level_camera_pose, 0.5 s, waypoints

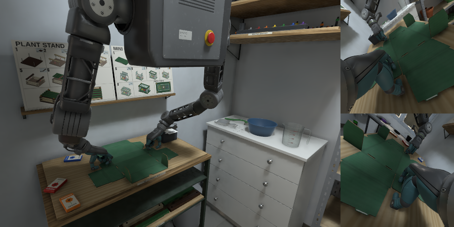R -93 557 1065, -8 99 -6, -78 -10 -61, 22, tips 17 21 106, 17 73 108, 6 43 74, -10 40 66. L -338 557 864, 8 100 5, -78 10 -62, 22, tips 18 -21 106, 17 -72 108, 6 -44 74, -10 -41 66. Base. Camera 1446, 1 29 96, 100 -2 0
R477639516492599494422490439022t500500500i500500500m500500500r500500500 L415639466508600505422510438022t500500500i500500500m500500500r500500500 B500500500

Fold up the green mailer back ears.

R473639513492599494422490439021t499502500i500499500r500499500 L420640469509599505422510438021t498499501i500499499
